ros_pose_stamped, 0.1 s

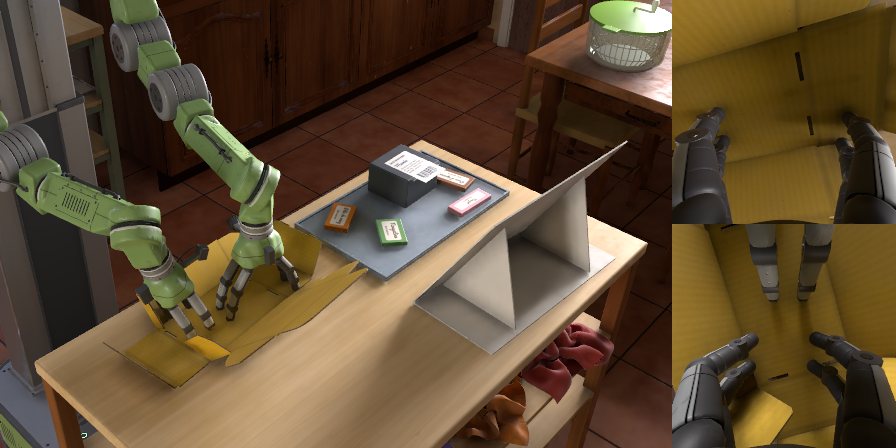R 542 -59 27, 4 31 -95, 99 -14 0, 56, tips 19 -36 147, 18 36 147, -18 36 147, -18 -43 148. L 569 86 17, 0 0 -100, 15 99 0, 126, tips 17 72 147, 18 -74 146, -18 -75 147, -18 73 147. Base. Camera 1498 -717 1068, -55 60 -59, 73 69 3
right_pose: {position: {x: 0.5415, y: -0.0589, z: 0.0268}, orientation: {x: -0.747, y: -0.647, z: -0.118, w: 0.102}}
right_gripper: {position: 0.0561}
right_thumb: {thumb_x: 0.0185, thumb_y: -0.0358, thumb_z: 0.1470}
right_index: {index_x: 0.0184, index_y: 0.0364, index_z: 0.1465}
right_middle: {middle_x: -0.0184, middle_y: 0.0355, middle_z: 0.1467}
right_ring: {ring_x: -0.0184, ring_y: -0.0434, ring_z: 0.1477}
left_pose: {position: {x: 0.5694, y: 0.0857, z: 0.0174}, orientation: {x: -0.074, y: -0.997, z: 0.001, w: 0.001}}
left_gripper: {position: 0.1261}
left_thumb: {thumb_x: 0.0174, thumb_y: 0.0721, thumb_z: 0.1470}
left_index: {index_x: 0.0184, index_y: -0.0741, index_z: 0.1465}
left_middle: {middle_x: -0.0184, middle_y: -0.0746, middle_z: 0.1467}
left_ring: {ring_x: -0.0184, ring_y: 0.0731, ring_z: 0.1473}
base: {forward: 0.0000, left: 0.0000, turn_left: 0.000}

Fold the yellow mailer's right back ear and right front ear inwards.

right_pose: {position: {x: 0.5369, y: -0.0590, z: 0.0260}, orientation: {x: -0.769, y: -0.620, z: -0.121, w: 0.099}}
right_thumb: {thumb_x: 0.0185, thumb_y: -0.0356, thumb_z: 0.1470}
right_index: {index_x: 0.0184, index_y: 0.0361, index_z: 0.1465}
right_middle: {middle_x: -0.0184, middle_y: 0.0356, middle_z: 0.1466}
right_ring: {ring_x: -0.0184, ring_y: -0.0364, ring_z: 0.1467}
left_pose: {position: {x: 0.5756, y: 0.0836, z: 0.0165}, orientation: {x: -0.108, y: -0.994, z: 0.001, w: 0.001}}
left_thumb: {thumb_x: 0.0184, thumb_y: 0.0741, thumb_z: 0.1470}
left_index: {index_x: 0.0184, index_y: -0.0739, index_z: 0.1466}
left_middle: {middle_x: -0.0184, middle_y: -0.0746, middle_z: 0.1468}
left_ring: {ring_x: -0.0184, ring_y: 0.0741, ring_z: 0.1473}
